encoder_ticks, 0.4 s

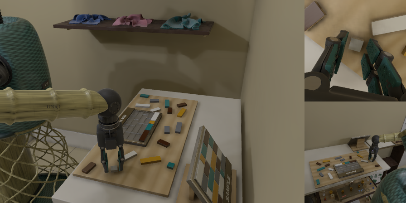R joints 129 64 42 121 -81 -72 -59, 610 -357 47, -1 0 -100, 95 30 -1, 36. Torso joints 587. Base. Camera 835 -987 617, -12 88 -46, 99 13 -2
3516,2774,2529,3422,1127,1225,1375,36,587,0,0,2048

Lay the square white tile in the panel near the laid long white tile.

3506,2774,2527,3422,1119,1235,1377,36,586,0,0,2048
